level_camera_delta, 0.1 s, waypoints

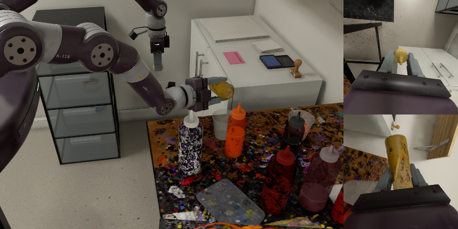R 154 555 877, 84 14 52, -6 -94 35, 50. L -56 613 1143, 1 100 0, -5 0 100, 37. Camera 683, 0 60 80, 100 0 0

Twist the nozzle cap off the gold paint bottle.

R500497501513500501490 L500500500500499500490
